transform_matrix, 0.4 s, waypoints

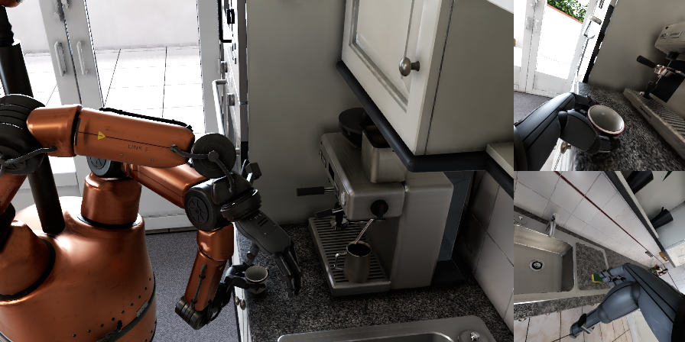R 586 39 408, 0 0 -100, 100 0 0, 81, tips 13 -10 103, 18 89 104, 3 90 105, -11 90 102. L 332 321 39, 55 77 -31, 82 -58 0, 47, tips 13 -9 105, 18 -69 105, 3 -68 105, -11 -66 102. Camera 961 -482 1000, -52 67 -53, 79 61 -1
right matrix: -0.001 1.000 -0.001 0.586 1.000 0.001 0.000 0.039 0.000 -0.001 -1.000 0.408; gripper: 0.081; thumb: 0.013 -0.010 0.103; index: 0.018 0.089 0.104; middle: 0.003 0.090 0.105; ring: -0.011 0.090 0.102
left matrix: 0.184 0.815 0.549 0.332 0.254 -0.579 0.775 0.321 0.949 -0.003 -0.314 0.039; gripper: 0.047; thumb: 0.013 -0.009 0.105; index: 0.018 -0.069 0.105; middle: 0.003 -0.068 0.105; ring: -0.011 -0.066 0.102

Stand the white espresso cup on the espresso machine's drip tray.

right matrix: -0.001 1.000 0.000 0.586 1.000 0.001 0.000 0.039 0.000 0.000 -1.000 0.408
left matrix: 0.187 0.810 0.555 0.333 0.253 -0.586 0.770 0.326 0.949 -0.003 -0.314 0.052; gripper: 0.033; thumb: 0.013 -0.027 0.103; index: 0.018 -0.058 0.104; middle: 0.003 -0.062 0.104; ring: -0.010 -0.063 0.102
